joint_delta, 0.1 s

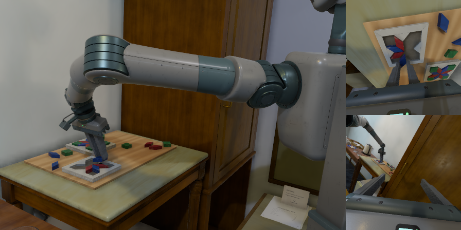R joints 10 36 29 128 -65 80 -53, 457 -269 304, 35 93 -7, 88 -30 37, 128. L joints 35 101 -60 97 122 -51 -65, 429 634 63, 28 -32 -91, 74 67 0, 22. Torso joints 752. Base. Camera -722 767 509, 92 -32 -24, -31 -95 6

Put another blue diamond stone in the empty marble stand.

L499498497499500504498478 B500500500
